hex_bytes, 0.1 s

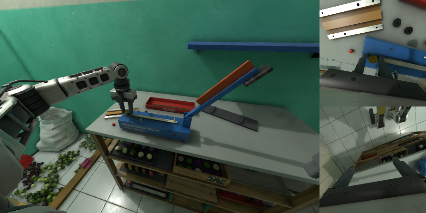R 338 204 74, 0 100 0, -93 0 38, 110. L -170 332 450, 0 100 0, 97 0 -23, 34. Base. Camera 425, 0 56 83, 100 0 0

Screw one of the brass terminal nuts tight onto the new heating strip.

8008008008008008000008008008008027FF550B05800800800
